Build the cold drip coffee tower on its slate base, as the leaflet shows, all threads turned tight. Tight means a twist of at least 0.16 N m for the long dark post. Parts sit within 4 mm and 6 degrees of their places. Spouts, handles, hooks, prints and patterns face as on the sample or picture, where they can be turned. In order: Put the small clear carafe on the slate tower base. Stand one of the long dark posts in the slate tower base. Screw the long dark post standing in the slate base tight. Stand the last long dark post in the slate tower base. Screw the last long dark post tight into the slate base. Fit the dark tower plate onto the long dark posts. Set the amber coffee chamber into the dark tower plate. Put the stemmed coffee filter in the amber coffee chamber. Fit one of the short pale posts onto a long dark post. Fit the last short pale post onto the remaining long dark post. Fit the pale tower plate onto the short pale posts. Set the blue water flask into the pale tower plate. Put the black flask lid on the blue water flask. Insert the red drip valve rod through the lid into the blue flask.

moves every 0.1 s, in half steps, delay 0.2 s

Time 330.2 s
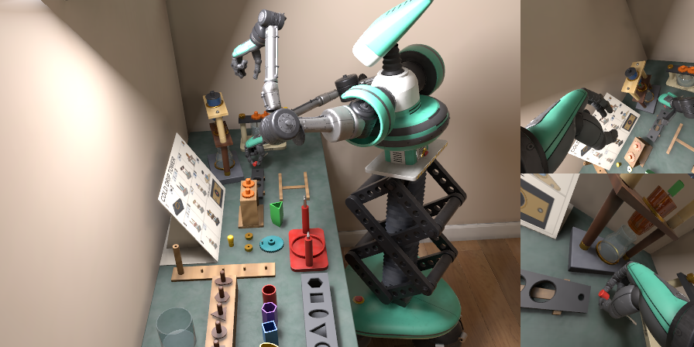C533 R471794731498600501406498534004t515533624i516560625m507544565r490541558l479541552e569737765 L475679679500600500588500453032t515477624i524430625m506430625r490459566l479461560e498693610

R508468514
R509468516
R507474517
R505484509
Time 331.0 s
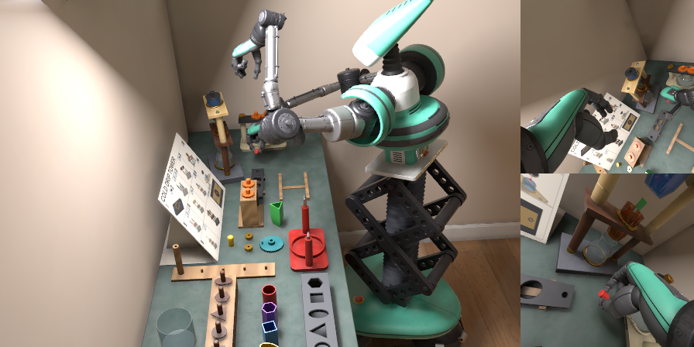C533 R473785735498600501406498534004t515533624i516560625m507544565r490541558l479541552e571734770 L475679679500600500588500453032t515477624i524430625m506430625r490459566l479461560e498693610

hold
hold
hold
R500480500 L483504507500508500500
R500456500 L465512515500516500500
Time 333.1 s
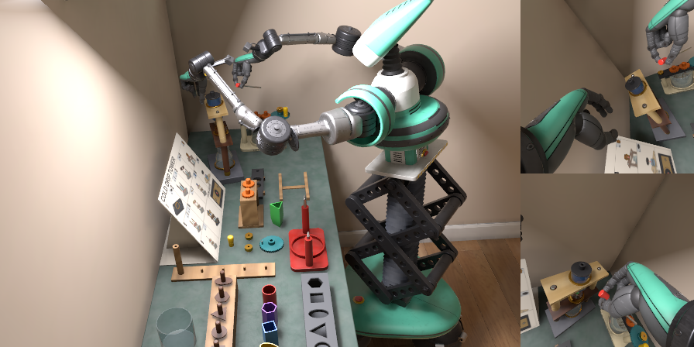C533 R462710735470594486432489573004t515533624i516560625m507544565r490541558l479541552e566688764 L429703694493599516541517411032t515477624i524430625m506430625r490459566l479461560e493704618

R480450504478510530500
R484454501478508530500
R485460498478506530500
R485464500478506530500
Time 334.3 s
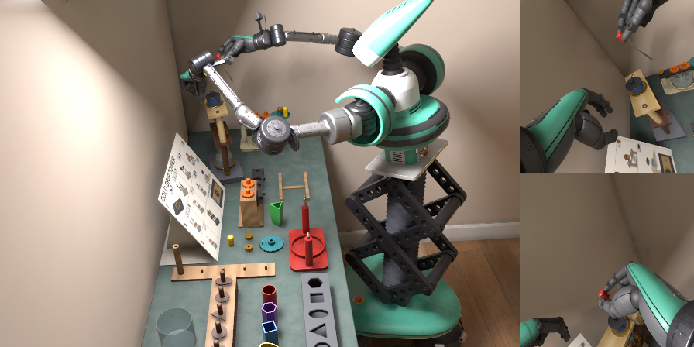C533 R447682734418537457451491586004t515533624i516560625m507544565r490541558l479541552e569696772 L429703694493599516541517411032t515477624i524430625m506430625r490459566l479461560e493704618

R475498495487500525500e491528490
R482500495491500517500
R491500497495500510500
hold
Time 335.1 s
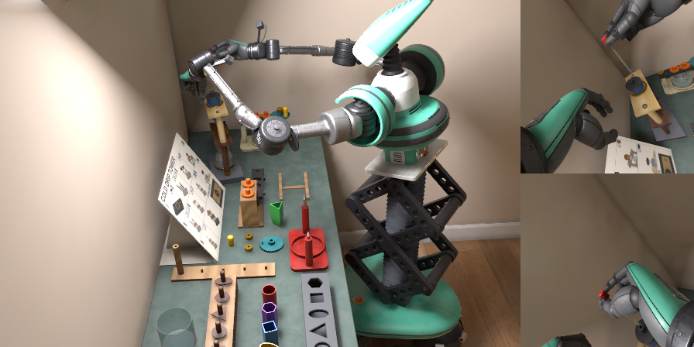C533 R441680733413512453452491587004t515533624i516560625m507544565r490541558l479541552e566703770 L429703694493599516541517411032t515477624i524430625m506430625r490459566l479461560e493705618

R490512501498500501500
R481522500496500501500
R483530499
R489526499498500501500
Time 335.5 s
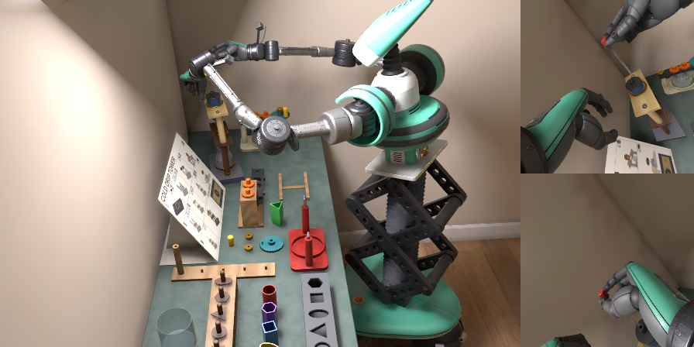C533 R439683733413511453452492587004t516534624i516561626m507544565r490542557l479541552e565704769 L429703694493599516541517411032t515477624i524430625m506430625r490459566l479461560e493705618

R496518499
hold
hold
hold
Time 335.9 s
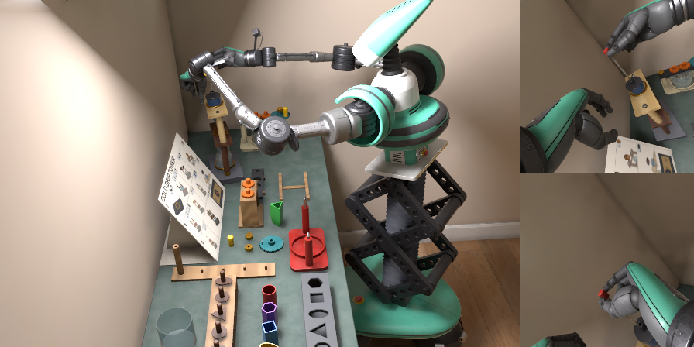C533 R437687733413510453452493587004t516534624i516561626m507544565r490542557l479541552e565707768 L429703694493599516541517411032t515477624i524430625m506430625r490459566l479461560e493705618

hold
Re500494500
R499500502e502488501
R499502504e503490503
R499508502e503500503
R500512500
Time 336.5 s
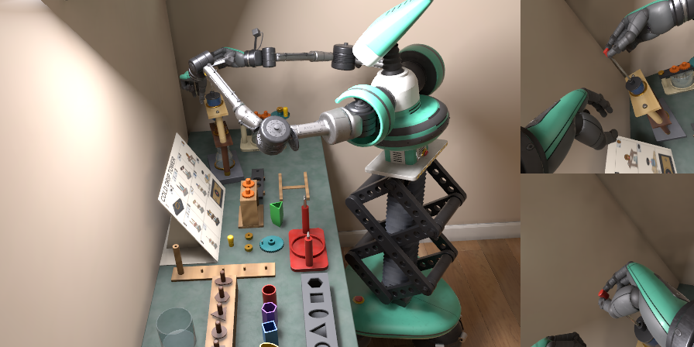C533 R437687733413510453452493587004t516534624i516561626m507544565r490542557l479541552e565705768 L429703694493599516541517411032t515477624i524430625m506430625r490459566l479461560e493704618

R500512500
R502510499
R502510499
R502510499
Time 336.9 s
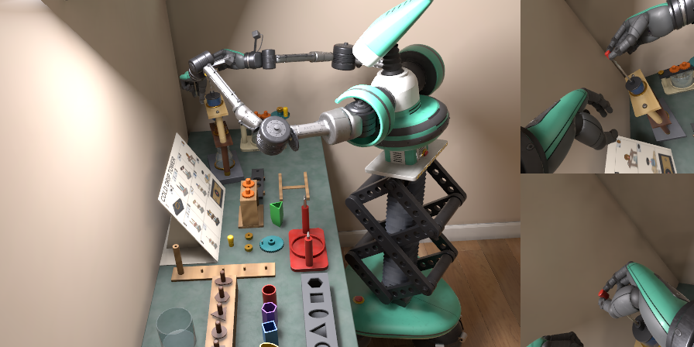C533 R437690733413510453452493587004t516534624i516561626m507544565r490542557l479541552e565707768 L429703694493599516541517411032t515477624i524430625m506430625r490459566l479461560e493705618

hold
R500502500
hold
hold
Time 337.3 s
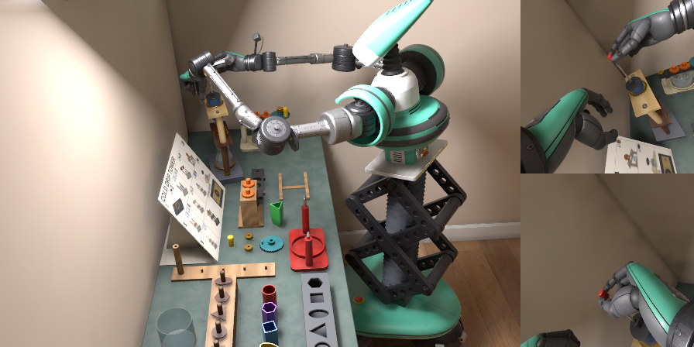C533 R437691733413510453452493587004t516534624i516561626m507544565r490542557l479541552e565708768 L429703694493599516541517411032t515477624i524430625m506430625r490459566l479461560e493705618

R502516499
R502534499
R502544501
R504546501
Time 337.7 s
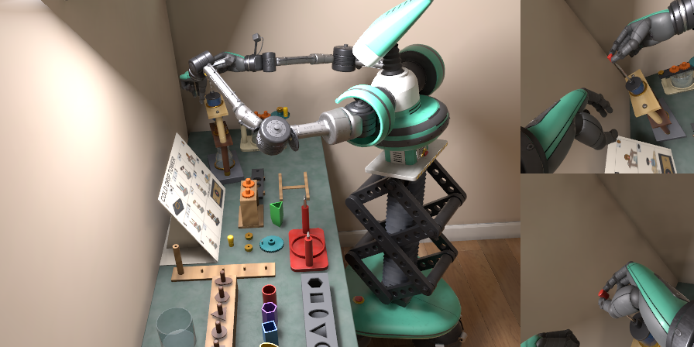C533 R437694733413511453452493587004t516534624i516561626m507544565r490542557l479541552e565710769 L429703694493599516541517411032t515477624i524430625m506430625r490459566l479461560e493705618

R504548499e504542501
R504548499
R504542499
R504536499
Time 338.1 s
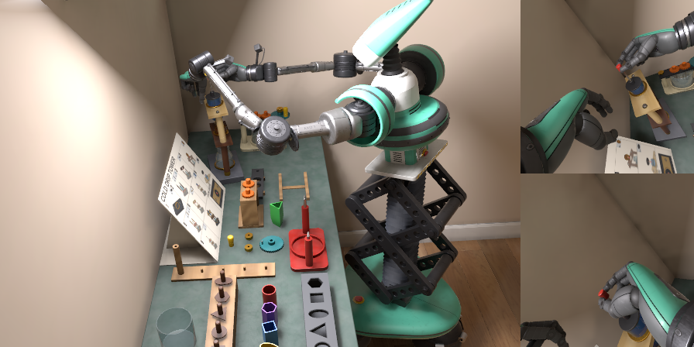C533 R437704733413511453452493587004t516534624i516561626m507544565r490542557l479541552e566719769 L429703694493599516541517411032t515477624i524430625m506430625r490459566l479461560e493705618

R502522499e503524497
hold
Rt500505499i500493498
hold
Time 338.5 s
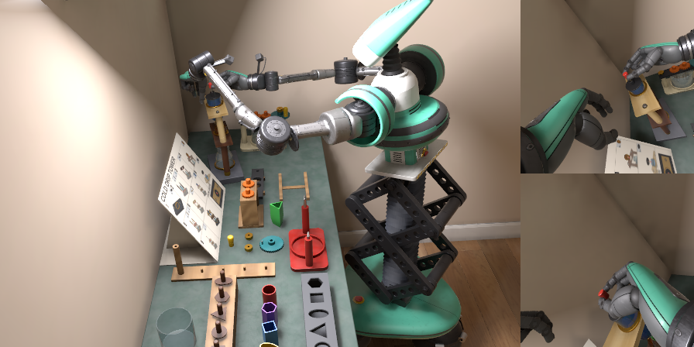C533 R438711733413510453452493587004t516534624i516561626m507544565r490542557l479541552e567723769 L429703694493599516541517411032t515477624i524430625m506430625r490459566l479461560e493705618

hold
hold
R502502499t501507498i501495498
R502506499
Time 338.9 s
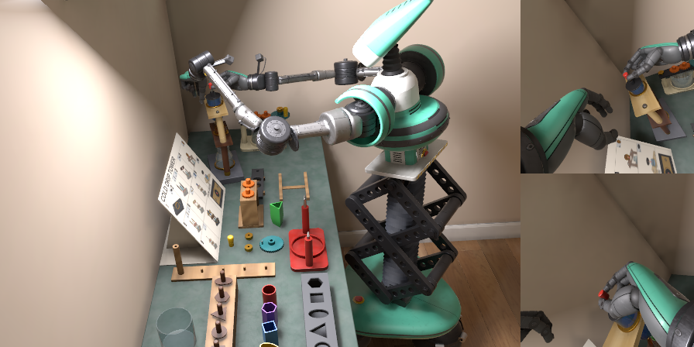C533 R438710733413510453452493587004t515533624i516560625m507544565r490542557l479541552e567723769 L429703694493599516541517411032t515477624i524430625m506430625r490459566l479461560e493705618

R500510500
R500512500
R502512499
R502510499
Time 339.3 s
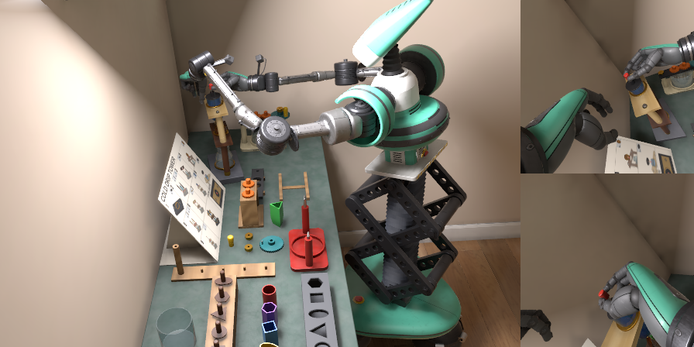C533 R438712733413510453452493587004t515533624i516560625m507544565r490542557l479541552e567724768 L429703694493599516541517411032t515477624i524430625m506430625r490459566l479461560e493705618

R502510499
R502510499
R502510499
R500512500
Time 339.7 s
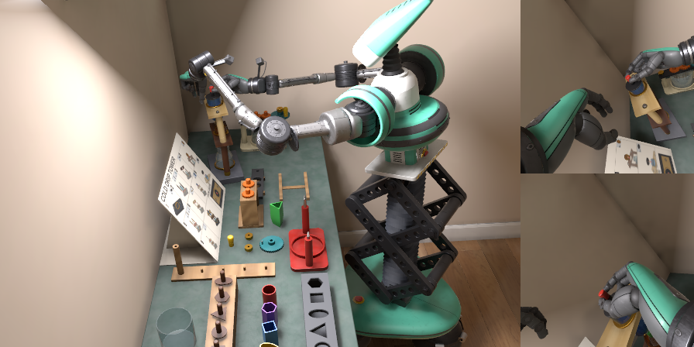C533 R438715733413510453452493587004t515533624i516560625m507544565r490542557l479541552e567726768 L429703694493599516541517411032t515477624i524430625m506430625r490459566l479461560e493705618

R500496500
hold
hold
hold
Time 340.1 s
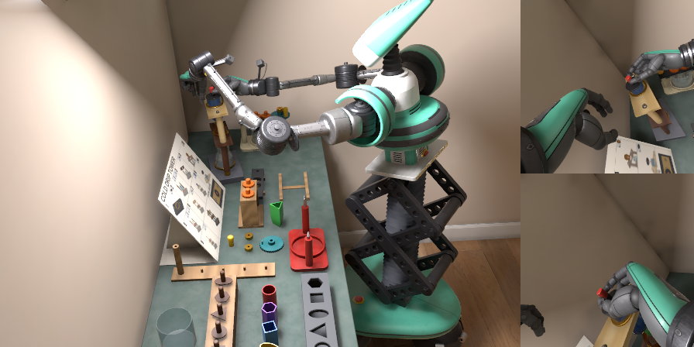C533 R438715733413510453452493587003t516534624i516560625m507544565r490542557l479541552e567726768 L429703694493599516541517411032t515477624i524430625m506430625r490459566l479461560e493705618

hold
hold
R502500501501500502500
R504500501499500504500e504518499
R506500500497500505500e505526496
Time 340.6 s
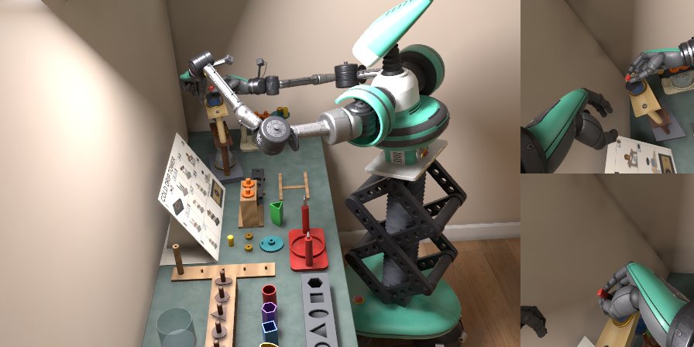C533 R438715733412510453452493587003t516534624i516560625m507544565r490542557l479541552e568726768 L429703694493599516541517411032t515477624i524430625m506430625r490459566l479461560e493705618

R506500500499500504500e505524494
hold
hold
hold
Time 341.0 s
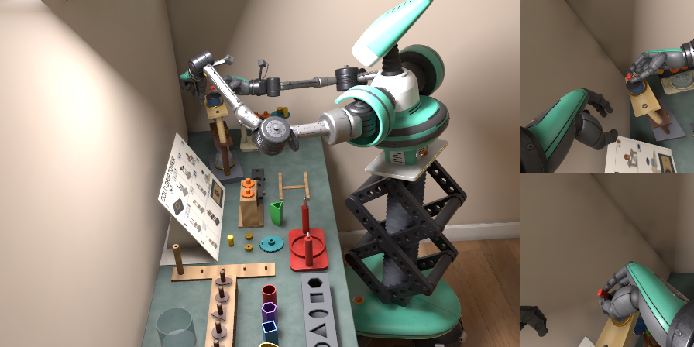C533 R439715733412508453452492587003t516534624i516560625m507544565r490542557l479541552e568731768 L429703694493599516541517411032t515477624i524430625m506430625r490459566l479461560e493705618

hold
hold
Rt500509497i502490497
Rt500511496i502488496m500501499l500500499
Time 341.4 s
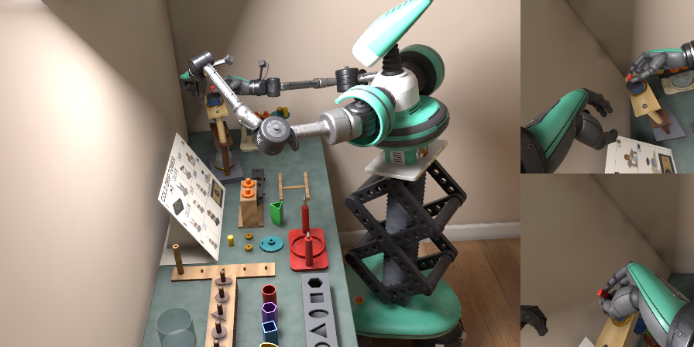C533 R439715733412507453452492587003t516534624i516560625m507544565r490542557l479541552e568731768 L429703694493599516541517411032t515477624i524430625m506430625r490459566l479461560e493705618

R504500501r500501499
Rt500511497m500501498l500501499
R504500501
R504500501
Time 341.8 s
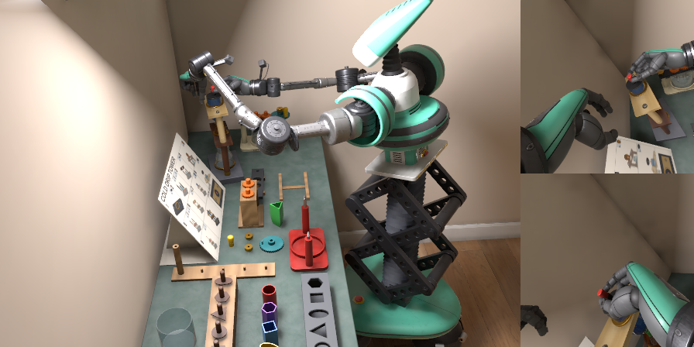C533 R440715733412507453452492587003t515534624i516560625m507545564r490543557l478541552e569731768 L429703694493599516541517411032t515477624i524430625m506430625r490459566l479461560e493705618

R504500501
hold
hold
hold
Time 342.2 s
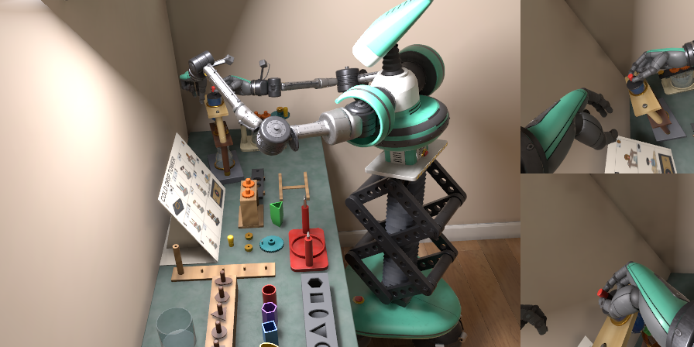C533 R440715733412507453452492587003t515534624i516560625m507545563r490543557l478542551e569731768 L429703694493599516541517411032t515477624i524430625m506430625r490459566l479461560e493705618

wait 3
R504500499
R504500501
R504500501
R504500501
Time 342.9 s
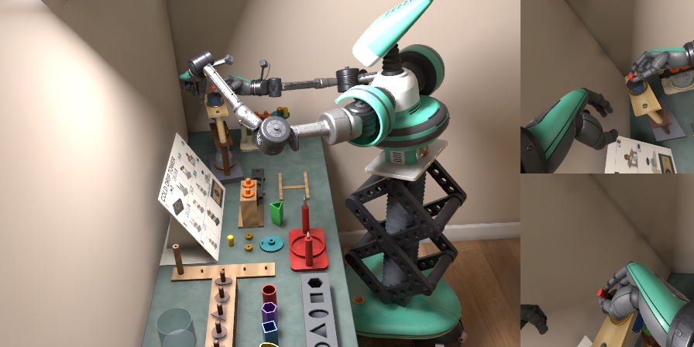C533 R440715733412507453452492587003t516534624i516560625m507545563r490543557l478542551e569731768 L429703694493599516541517411032t515477624i524430625m506430625r490459566l479461560e493705618

hold
hold
hold
hold
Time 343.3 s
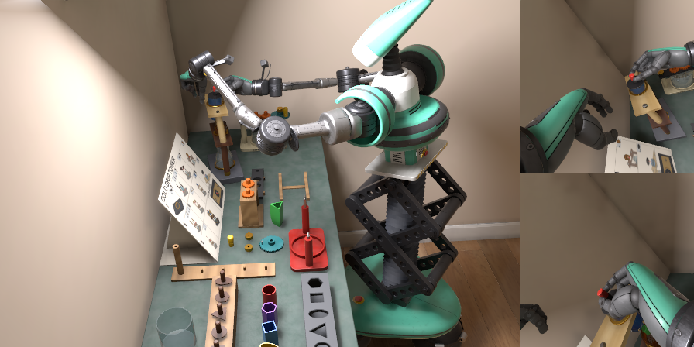C533 R441715733412507453452492587003t516534624i516560625m507545563r490543557l478542551e570732769 L429703694493599516541517411032t515477624i524430625m506430625r490459566l479461560e493705618

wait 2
R500500500
R498500499
R496500499
R494500500
R493500498
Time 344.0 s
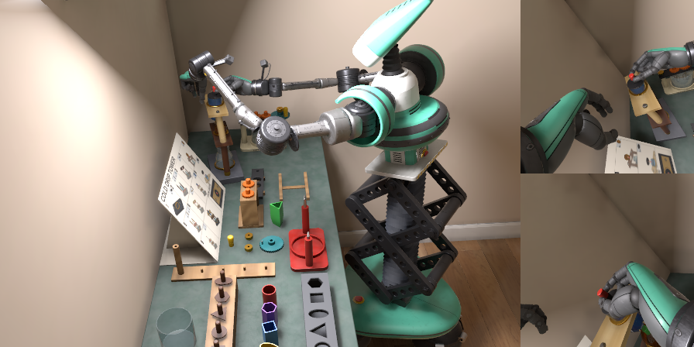C533 R441715733412507453452492587003t516534624i516560625m507545563r490543557l478542551e569732768 L429703694493599516541517411032t515477624i524430625m506430625r490459566l479461560e493705618

R495500497
R498500499
R498500501
hold
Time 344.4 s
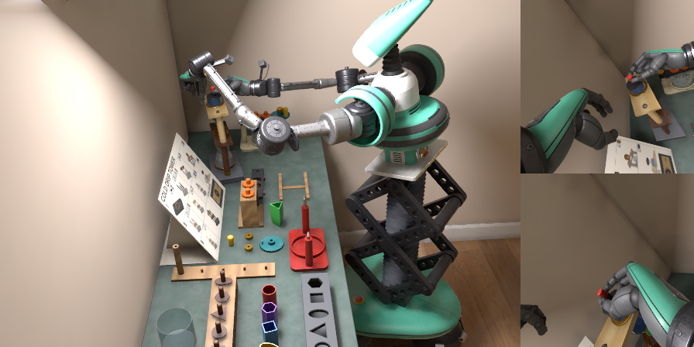C533 R439715733412507453452492587003t516534624i516560625m507545563r490543557l478542551e568731767 L429703694493599516541517411032t515477624i524430625m506430625r490459566l479461560e493705618

hold
R500500500
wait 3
Rt500508497i501491497
Rt500503499i500497499
Rt500499500i500501500
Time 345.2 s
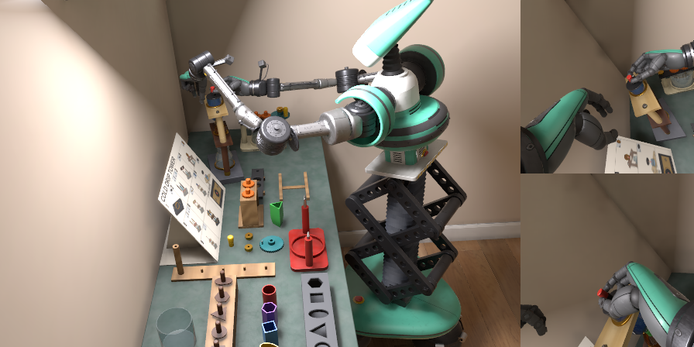C533 R439715733412507453452492587004t516534624i516560625m507545563r490543557l478542551e568731767 L429703694493599516541517411032t515477624i524430625m506430625r490459566l479461560e493705618

Rt500499500i500501500
Rt500498500i500502500
Rt500498500i500502500
Rt500494500i500506500m500500502r500499501l500499501
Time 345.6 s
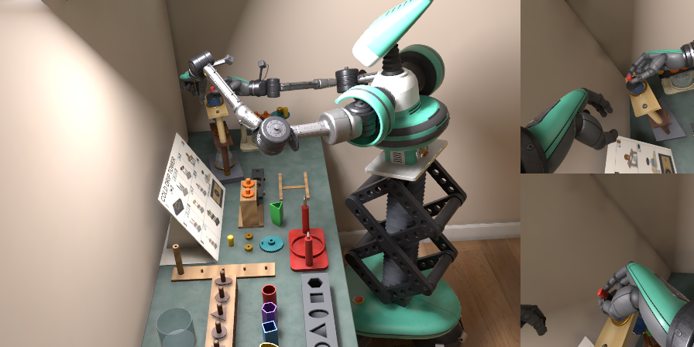C533 R439715733412507453452492587006t516532624i516562625m507545563r490543557l478542551e568731767 L429703694493599516541517411032t515477624i524430625m506430625r490459566l479461560e493705618

Rt500493500r500498503l500500503
Rt499494500i499504500m500498507r500499503l500499504
Ri499502500m500498508r500499507l501497504
R502498501m500499508r500499505l501497504
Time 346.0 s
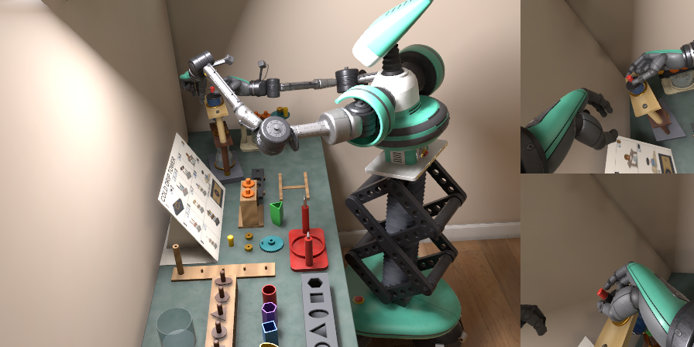C533 R439715733412507453452492587015t516526624i516568625m507545564r490541559l478542553e568731767 L429703694493599516541517411032t515477624i524430625m506430625r490459566l479461560e493705618

R514498506r500499505
R529496514l500500502
R547494523e534508542
R559494528l500500501e543508552
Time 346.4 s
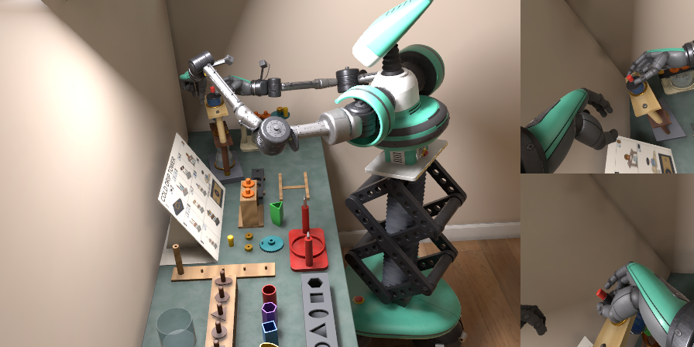C533 R442715734412507453452492587017t515524624i515569625m507543573r490540565l479539558e570732770 L429703694493599516541517411032t515477624i524430625m506430625r490459566l479461560e493705618

R573492528l500500501
R585492526e563534550
R593490524
R594490521
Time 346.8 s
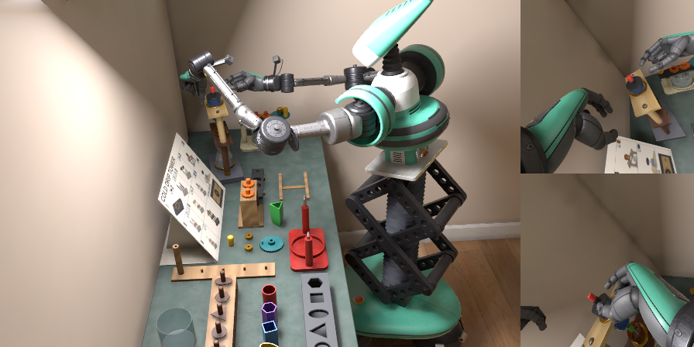C533 R457713740412507453452492588017t515524624i515569625m507543573r490540566l478539559e582736781 L429703694493599516541517411032t515477624i524430625m506430625r490459566l479461560e493705618

R589488519
R581488517e564502539
R562492512e551498530
R542494508e537498520
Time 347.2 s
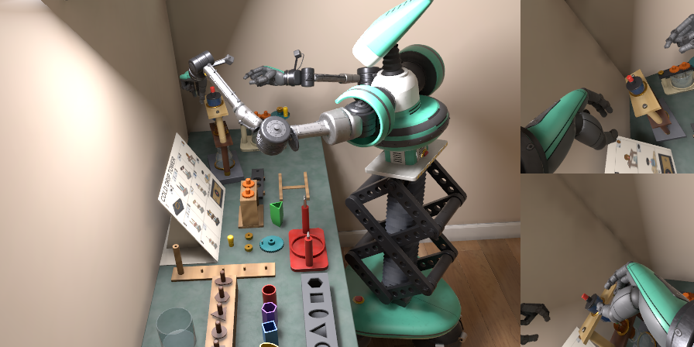C533 R476711745412508453452492588017t515524624i515569625m507543573r490540566l478539559e596739790 L429703694493599516541517411032t515477624i524430625m506430625r490459566l479461560e493705618

R520498504
hold
R500500500
hold
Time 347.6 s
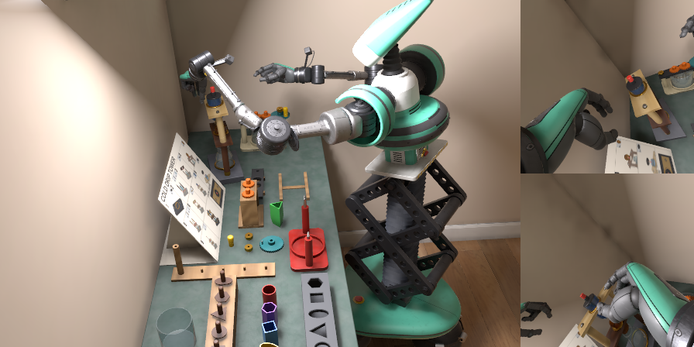C533 R482711746412507453452492587017t515524624i515569625m507543573r490540566l478539559e601739792 L429703694493599516541517411032t515477624i524430625m506430625r490459566l479461560e493705618

L502498501
L508492512499494498500
L514488525499484498500t500503500i500497500m500497500
L520492538499476496500t500509500i500491500m500491500
L524498545498470494500t500514500i500486500m500486500
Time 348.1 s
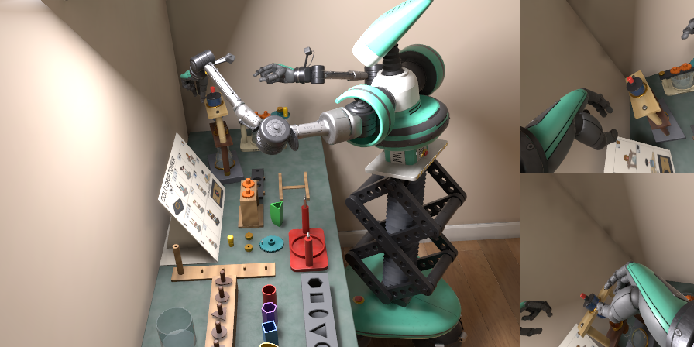C533 R482711746412507453452492587017t515524624i515569625m507543573r490540566l478539559e601739792 L431702697493599515546516413034t515477624i524429625m506429625r490459566l479461560e493704619

L524502543498466492500t500517500i500484500m500484500
L519504536496464495500t500517500i500483500m500483500
L515508529496464495500t500516500i500485500m500484500
L512512526496464495500t500511500i500490500
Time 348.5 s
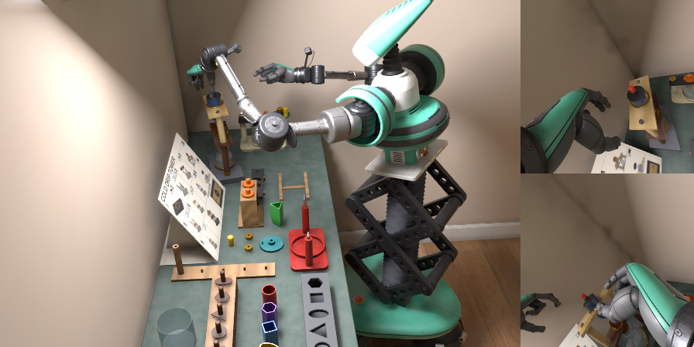C533 R482711746412507453452492587017t515524624i515569625m507543573r490540566l478539559e601739792 L435702705495599512567512427071t515496624i524410626m506410625r490459566l479461560e491703622

L510516520496464495500
L510516518496464495500
L508518514496464495500
L506520513497464497500
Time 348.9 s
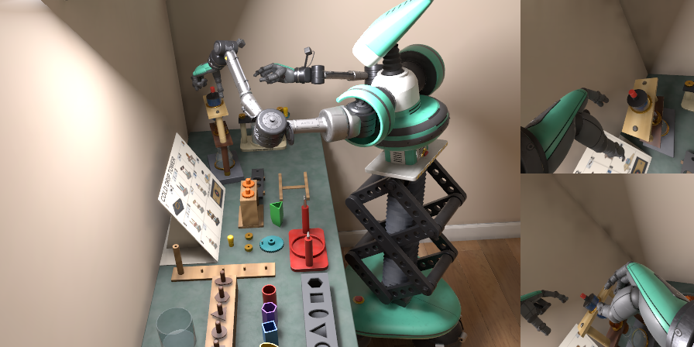C533 R482711746412507453452492587017t515524624i515569625m507543573r490540566l478539559e601739792 L437705709496600508583508444092t515507624i524400626m506400625r490459566l479461560e491702625

L505522511497464497500e496490522
L505524511497464497500
L505524511497464497500
L504526511495464497500
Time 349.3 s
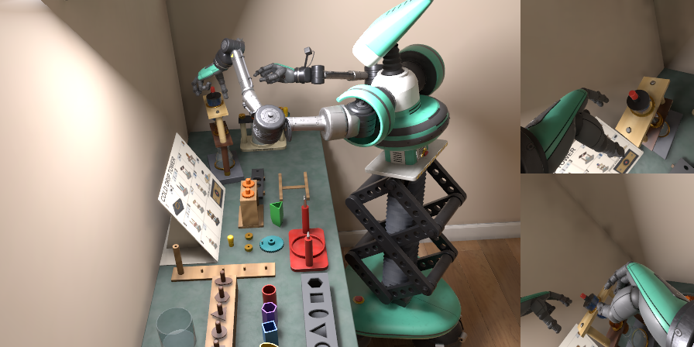C533 R482711746412507453452492587017t515524624i515569625m507543573r490540566l478539559e601739792 L439710712498600505596503472092t515507624i524400626m506400625r490459566l479461560e490701631

L503526510495464497500
L503526510498464499500
L505524509498464499500
L505522509498466499500
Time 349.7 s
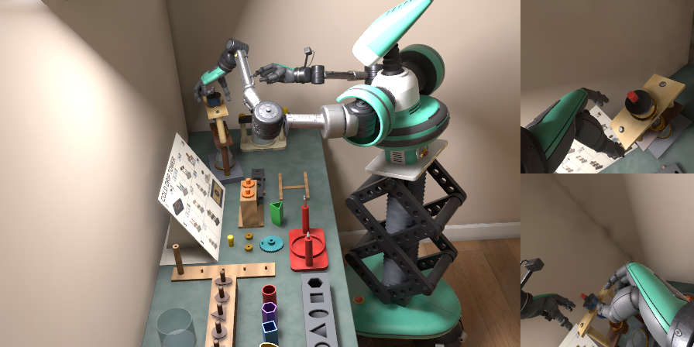C533 R482711746412507453452492587017t515524624i515569625m507543573r490540566l478539559e601739792 L439716715499600502600501499092t515507624i524400626m506400625r490459566l479461560e489701638

L502514508498474499500
L502506506498482501500
L502502501
L502500499500498500500
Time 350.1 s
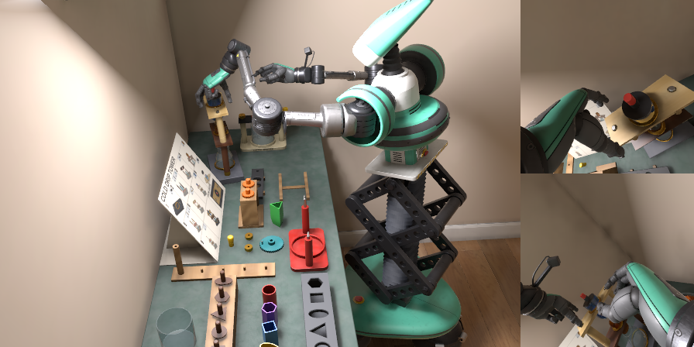C533 R482711746412507453452492587017t515524624i515569625m507543573r490540566l478539559e601739792 L440719716500600500598500518092t515507624i524400626m506400625r490459566l479461560e488702644

hold
hold
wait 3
L502512499501500496500t500497501m500501500l500500499
L504524501501500491500t500492502i499503501m500504501r500500499l500499498
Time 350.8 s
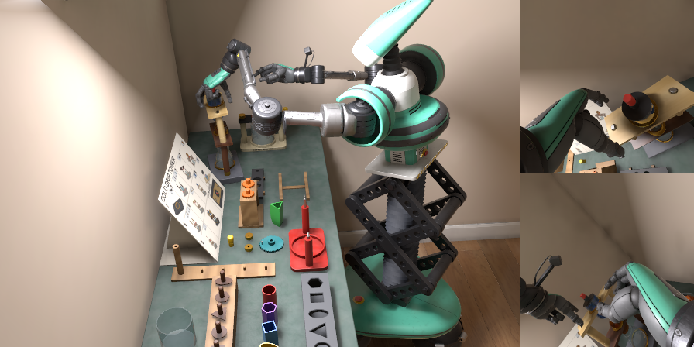C533 R482711746412507453452492587017t515524624i515569625m507543573r490540566l478539559e601739792 L440720716500600500598500520092t515507624i524400626m506400625r490459566l479461560e489702645

L502532501t500498500i500501500m500501500r499500500l501500500
L502532499501500496500t500494501i500503501m500503500r500500499l501500499e498508494
L502530499t500489501i500505501m500506500r500500497l500500497e500506492
L502522499t500504499i500499499m500498500r500500501l500500501
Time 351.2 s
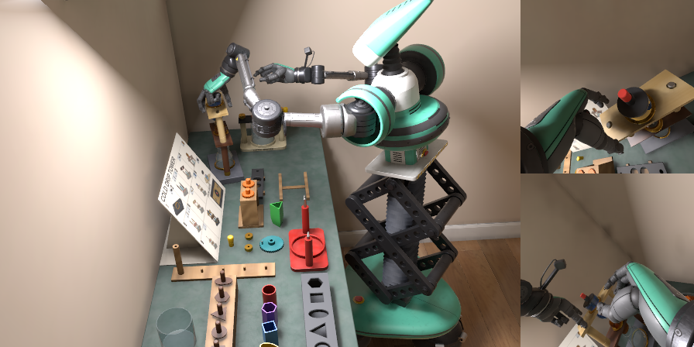C533 R482711746412507453452492587017t515524624i515569625m507543573r490540566l478539559e601739792 L441725716504600501598496520085t515502625i524402626m506402626r490460566l479461559e488704645

L502512499l500500502
Lr500500502l500500502
hold
Lt500499500i500503500m500502500
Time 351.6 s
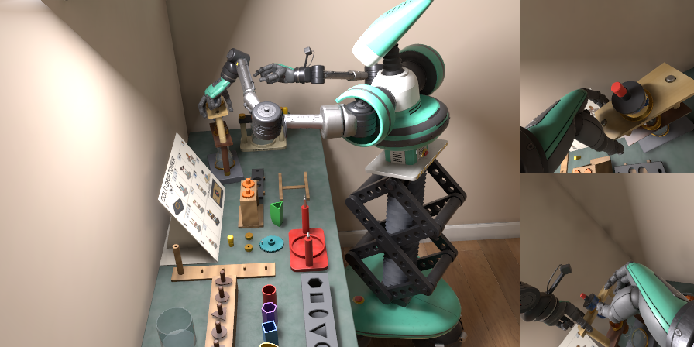C533 R482711746412507453452492587017t515524624i515569625m507543573r490540566l478539559e601739792 L441729716505600501598495520089t515504625i524401625m506401626r490460566l479461560e488705643

Li500502501m500501500
Lt500491501i500504501m500504500r500500498l501500499
Lt500499500i500499500m500499500r500501500l501500500
Lt500495501i500503500m500503500r500500499l500500499
Lt500502499i500499499m500502500r500500501l500500501
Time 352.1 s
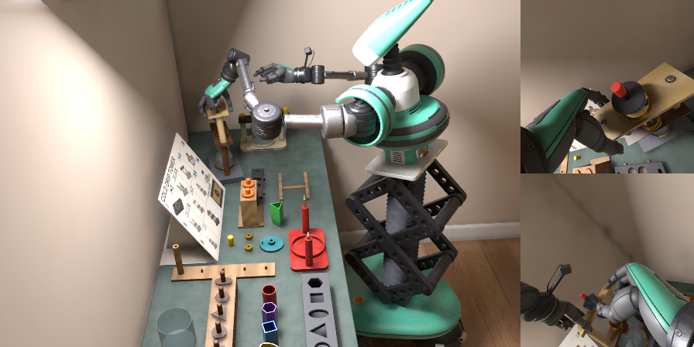C533 R482711746412507453452492587017t515524624i515569625m507543573r490540566l478539559e601739792 L441729716505600501598495520082t515500625i524404626m506403626r490460565l479461559e488705643

Lt500498500i499500500m500502500
Lt500491501i500503501m500505500r500500498l500500498
Lt500499500i500504500m500503500r499500500l501500500
Lt500500499i500509499m500505500r500500501l500500501
Lt500498499i500507499m500500499
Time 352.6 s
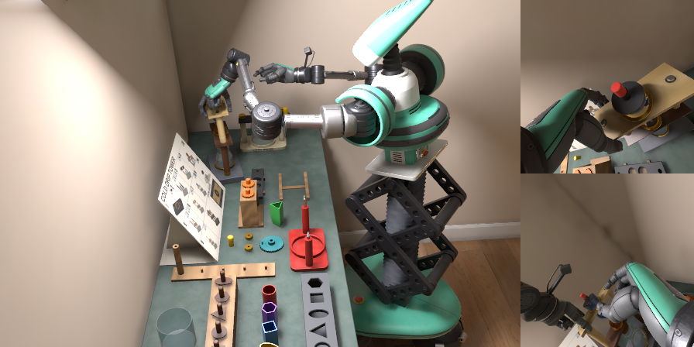C533 R482711746412507453452492587017t515524624i515569625m507543573r490540566l478539559e601739792 L441729716505600501598495520073t515495626i523407626m506407626r490460565l479461558e488705643

Lt500499499i500495500m500499500
Lt500498500i500501500m500502500
Lt500492501i500507500m500507500r500500497l501500498
Lt501484500i500512500m500510499l501500497
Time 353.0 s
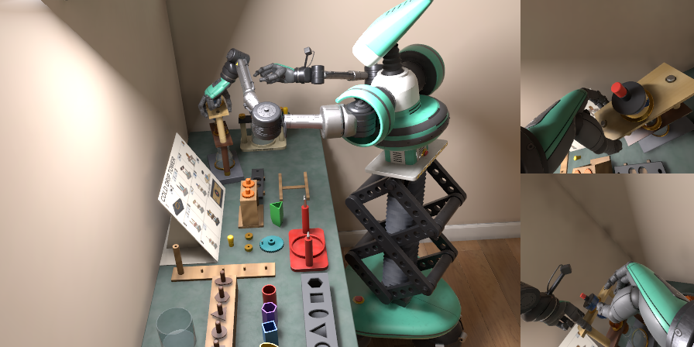C533 R482711746412507453452492587017t515524624i515569625m507543573r490540566l478539559e601739792 L441729716505600501598495520073t515496624i523407626m506408625r490460566l478461560e488705643

Lt501482500m500509499r500500497
Lt501481499i499510500m500509499r500500497l501500497
Lr500500497
Li499511500m500509499r500500497l501500498
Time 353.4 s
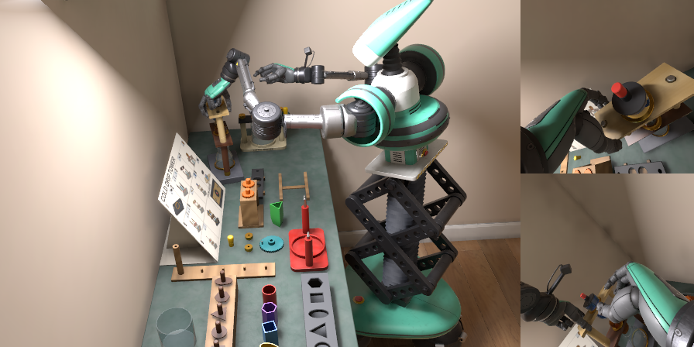C533 R482711746412507453452492587017t515524624i515569625m507543573r490540566l478539559e601739792 L441729716505600501598495520069t515495625i524411625m506411625r490460563l479461557e488705643

Lr500500497l500500498
hold
Lr500499497l500500498
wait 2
Lr499499499l500499499
